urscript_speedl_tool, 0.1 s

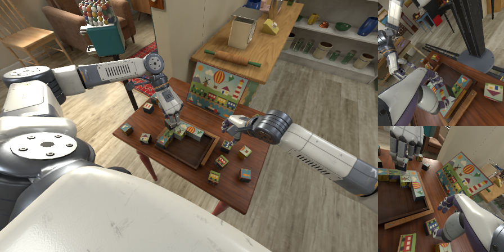R 157 535 338, -14 99 -4, -21 1 98, 47, tips 15 16 124, 24 78 126, 6 78 125, -9 40 66, -21 39 59. L -78 521 406, -1 100 0, -61 -1 79, 33, tips 15 -23 124, 23 -71 125, 6 -71 125, -10 -42 56, -22 -42 51. Camera 628, 0 81 59, 100 0 0

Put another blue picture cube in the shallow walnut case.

speedl(in_tool([-0.127, -0.123, 0.021, 0.24, 0.23, -1.02]), a=5) # right
rq_move(131) # right
set_thumb([0.000, 0.000, 0.000]) # right
set_index([0.000, 0.000, 0.000]) # right
set_middle([0.000, 0.000, 0.000]) # right
set_ring([0.000, 0.000, 0.000]) # right
set_little([0.000, 0.000, 0.000]) # right
speedl(in_tool([-0.036, -0.090, -0.010, 0.00, -0.01, -1.13]), a=5) # left
rq_move(205) # left
set_thumb([0.000, 0.000, 0.000]) # left
set_index([0.000, 0.000, 0.000]) # left
set_middle([0.000, 0.000, 0.000]) # left
set_ring([0.000, 0.000, 0.000]) # left
set_little([0.000, 0.000, 0.000]) # left
